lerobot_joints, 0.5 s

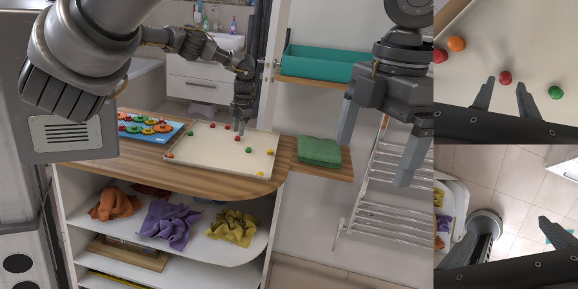R joints -30 137 33 101 -74 37 132, 476 -436 414, 0 0 -100, 0 -100 0, 110. L joints 81 31 -111 45 -66 12 -63, 625 431 48, 0 0 -100, 16 -99 0, 38. Torso joints 794. Base. Camera 140 -755 619, 28 85 -45, 96 -28 6
{"right_j1.pos": -30.1, "right_j2.pos": 137.0, "right_j3.pos": 33.2, "right_j4.pos": 101.3, "right_j5.pos": -74.1, "right_j6.pos": 37.0, "right_j7.pos": 132.4, "right_grip.pos": 100, "left_j1.pos": 81.4, "left_j2.pos": 31.2, "left_j3.pos": -111.3, "left_j4.pos": 45.0, "left_j5.pos": -66.2, "left_j6.pos": 12.4, "left_j7.pos": -62.9, "left_grip.pos": 34, "t1.pos": 794.3, "forward.pos": 0.0, "left.pos": 0.0, "turn_left.pos": 0.0}

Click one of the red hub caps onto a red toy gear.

{"right_j1.pos": -30.1, "right_j2.pos": 137.1, "right_j3.pos": 33.2, "right_j4.pos": 101.2, "right_j5.pos": -74.1, "right_j6.pos": 37.0, "right_j7.pos": 132.3, "right_grip.pos": 100, "left_j1.pos": 78.8, "left_j2.pos": 29.6, "left_j3.pos": -112.1, "left_j4.pos": 41.2, "left_j5.pos": -63.9, "left_j6.pos": 13.4, "left_j7.pos": -63.9, "left_grip.pos": 34, "t1.pos": 794.2, "forward.pos": 0.0, "left.pos": 0.0, "turn_left.pos": 0.0}
